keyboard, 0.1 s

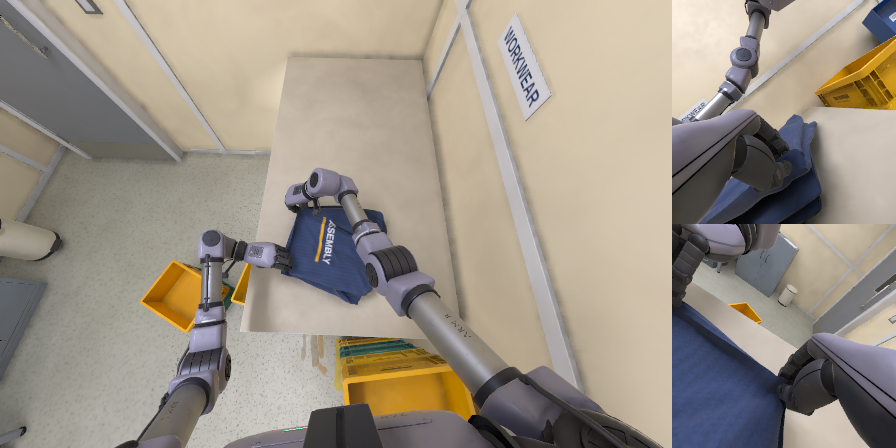R -134 760 351, 3 100 0, -99 3 17, 0, tips 13 46 121, 21 57 126, 5 57 126, -11 50 122, -29 51 109. L -174 760 140, 52 85 -7, -84 53 14, 0, tips 15 -45 121, 22 -61 127, 5 -60 126, -11 -53 122, -29 -53 110. Base. Camera 834, 0 93 36, 100 0 0

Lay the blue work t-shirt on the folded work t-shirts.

R> f4 j1 L> a1 f3
